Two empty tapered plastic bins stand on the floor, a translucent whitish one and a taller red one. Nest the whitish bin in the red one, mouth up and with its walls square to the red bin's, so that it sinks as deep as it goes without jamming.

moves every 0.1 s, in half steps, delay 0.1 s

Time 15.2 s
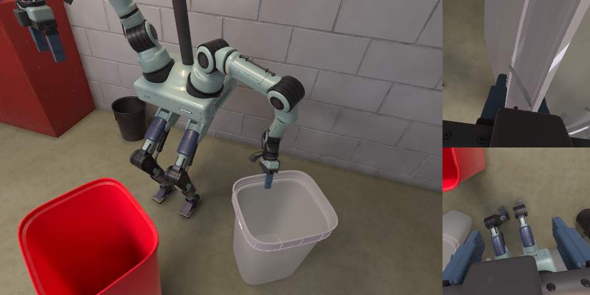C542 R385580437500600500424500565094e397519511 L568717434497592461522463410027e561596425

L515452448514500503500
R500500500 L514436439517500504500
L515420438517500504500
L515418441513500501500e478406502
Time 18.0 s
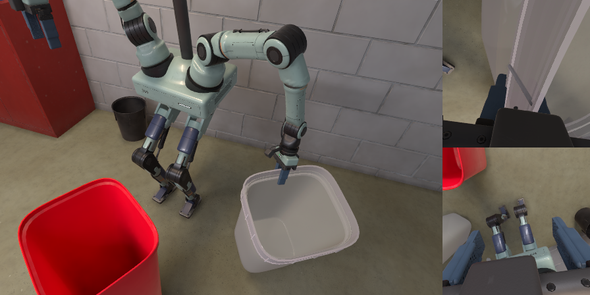C542 R385569437500600500424500565094e396512511 L572685415493598481523483404028e550559421

R500448500e496444500 L502440499e502442499
R498456501e495442503 L503448501e504448495
R499472503e495450503 L506462501493500497500e507462496
L504480502e508484497
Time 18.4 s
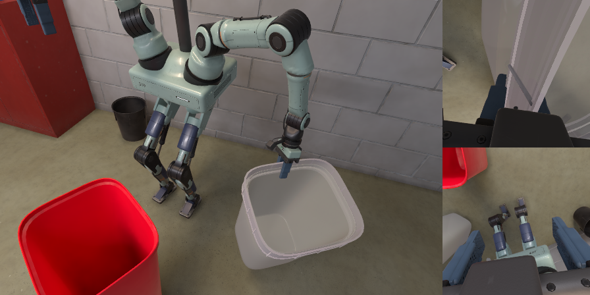C542 R385560437500600500424500565094e396503511 L572676415492598481522483404028e550550421

Le504496500
Le504500502
hold
hold
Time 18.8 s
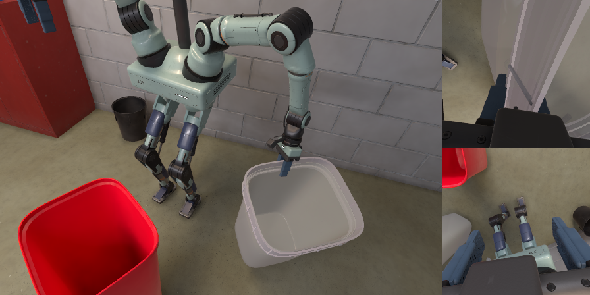C542 R385560437500600500424500565094e395499511 L572676416492598481523484404028e551548419

hold
L496480493496502500500
L493466485494504499500
L484442470493510497500
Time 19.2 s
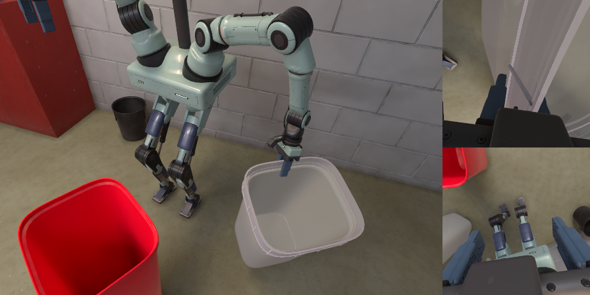C542 R385560437500600500424500565094e395498511 L572675416492598482522484404028e551548419

L476422458491514496500
L465400449492518498500
L462384439492520498500
L458374434492522498500
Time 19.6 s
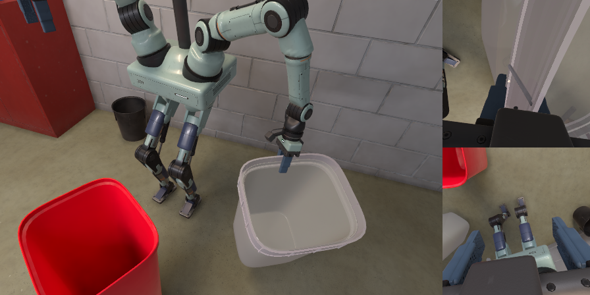C542 R385560437500600500424500565094e395498511 L567662409491598482514484402028e545538420

L457370432492524498500
L457368432490524499500
L456368431490524499500
L457368432490522499500
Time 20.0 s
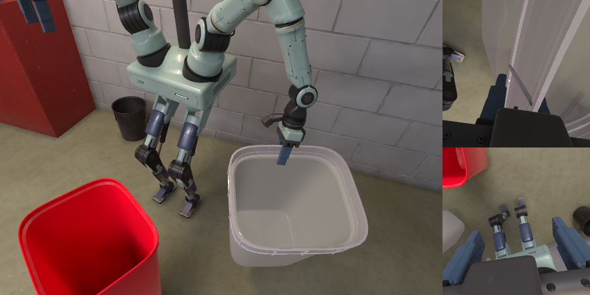C542 R385560437500600500424500565094e395498511 L561644400489598484502484401028e533522424

L456370433490522499500
L454370434491522501500
L452370436491524501500
L453370437491524501500
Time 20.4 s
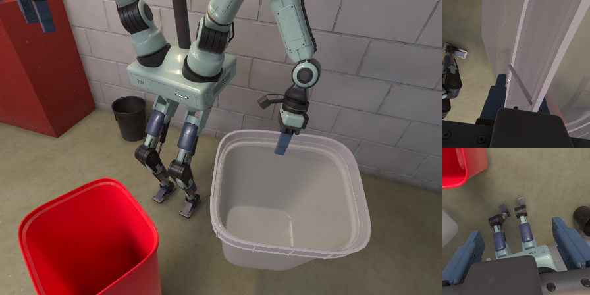C542 R385560437500600500424500565094e395498511 L553624390487598486489484402028e525510433

L453370440491522501500
L452368443491522501500
L449368445491522501500
L447366450491522501500
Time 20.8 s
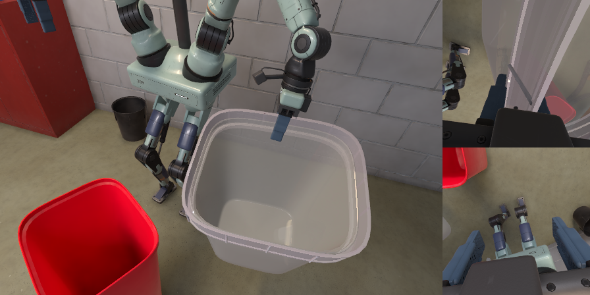C542 R385560437500600500424500565094e395498511 L546602380486598488476485404028e523504442

L445366454492522503500
L444366460492522503500
L440366465492522503500
L437368471491522501500
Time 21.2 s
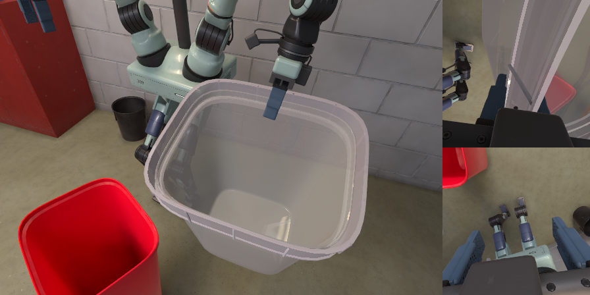C542 R385560437500600500424500565094e395498511 L535578372484598491462485409028e522501446

L433368476491522501500
L427370482492520503500
L420374486493520504500
L411382490493520504500
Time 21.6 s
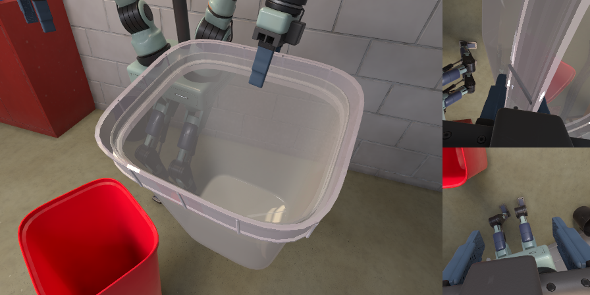C542 R385560437500600500424500565094e395498511 L524557368484598493451485414028e521501447

L400392492492520503500
L387408493492520503500
L375424493493518504500
L364446491494518506500
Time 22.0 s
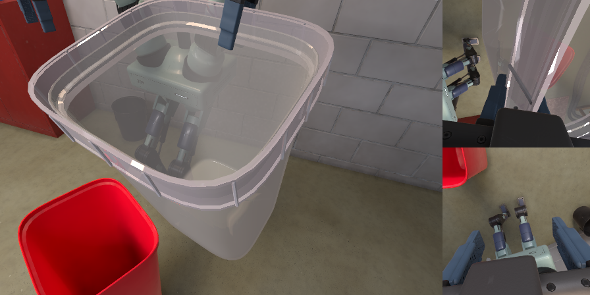C542 R385560437500600500424500565094e395498511 L507540367484599494441486420028e517501444

L359462490494516506500
L357480486492516505500
L356492485492514505500
L355504480493514507500
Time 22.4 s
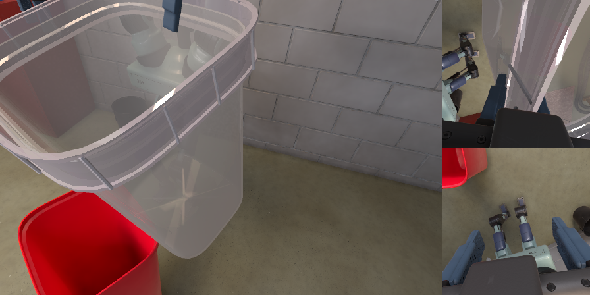C542 R384560437500600500424500565094e395498511 L484535366483598495434485426028e510503438

L357514476495512508500e420534451
L368522474494512506500e420538451
L382526475493510504500e426538457
R501498502 L402526479493508504500e445528469
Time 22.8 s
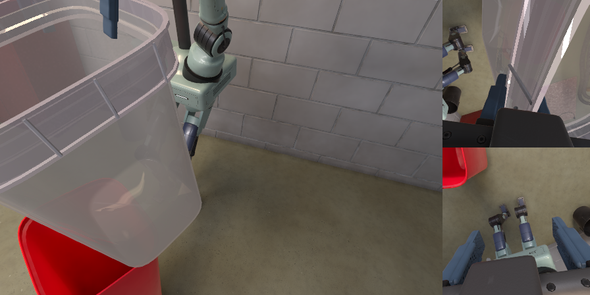C542 R384560437500600500424500565094e395499511 L460539362481598496429484431028e497509431

L419526480493506507500e459520476
L438524485e474512485
L460520490494504506500e485506491
L480508494e493498497
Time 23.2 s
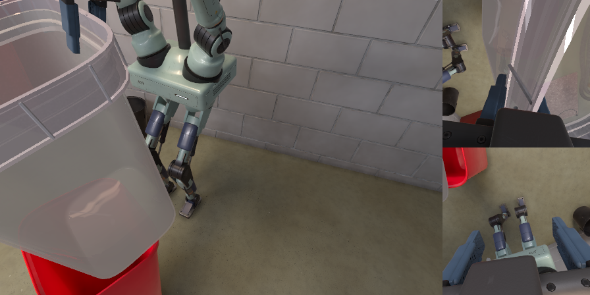C542 R384560437500600500424500565094e395499511 L448544360480598496427482434028e488514426

Le500494500
L496494498e503490501
L499492498494500506500e506490501
L499492498495500508500e507490503
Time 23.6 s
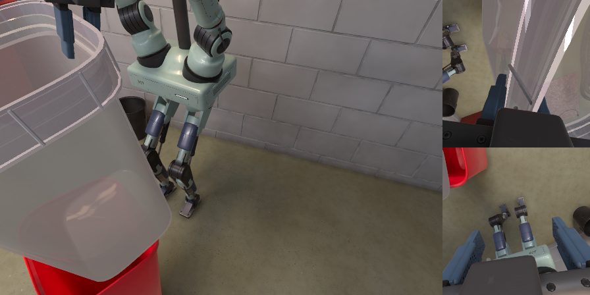C542 R385560437500600500424500565094e395499511 L445546359480598496427482434028e486515425

Le507492503
L499490498495500508500e506488501
Le506490501
Le506490501
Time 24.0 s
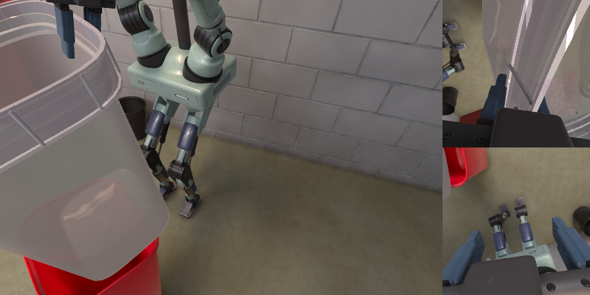C542 R385560437500600500424500565094e395499511 L445546359478598496427481434028e486515426

Le507490503
L500492500e507490500
Le507492500
L493498500e503490501
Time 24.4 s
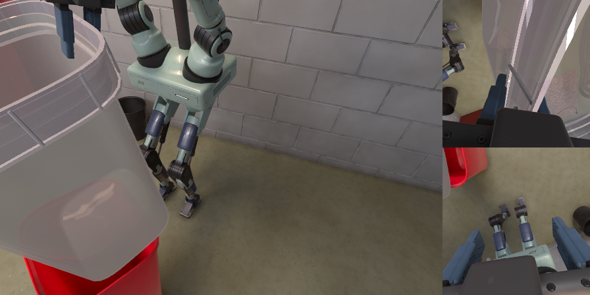C542 R385560437500600500424500565094e395499511 L445546359478597496427481435028e486515426

L479510501496500505500e497490499
L461528498e488498496
Re500490500 L444546493496502505500e476508489
L439568486494502506500e479508489
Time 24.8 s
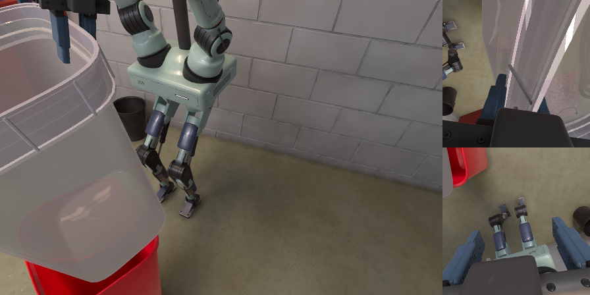C542 R385560437500600500424500565094e395500511 L443548359478598496427481434028e485515426

L446588482492502510500e494496494
L474600488488500515500e525474510
L507600507486500516500e554452525
L536598527485500517500e575442536
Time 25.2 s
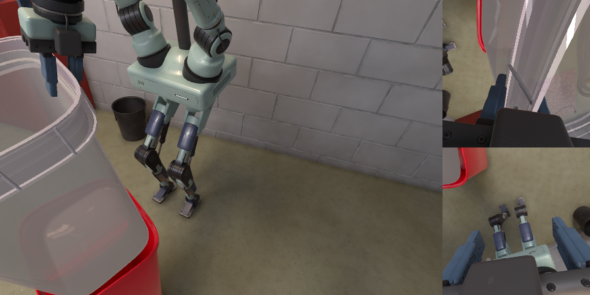C542 R384560437500600500424500565094e396499511 L433565357474596494427476436028e484516426

L549598540485500517500e577446536
L552602545485500517500e570460529
L547606541486500516500e557478519
L541612535486500516500e542492507
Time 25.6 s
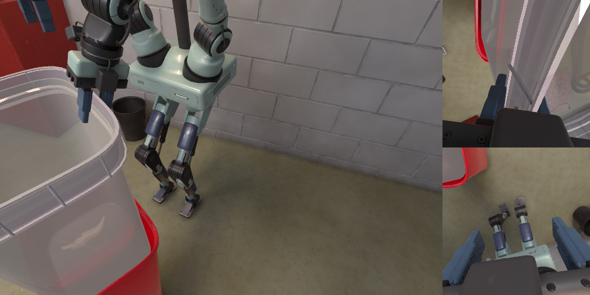C542 R385560437500600500424500565094e395499511 L441584363468594487429467438028e495508432

L533616529488500515500e525506491
L524618523489500512500e512518474
L516622514e499532458
L509624506e492544446
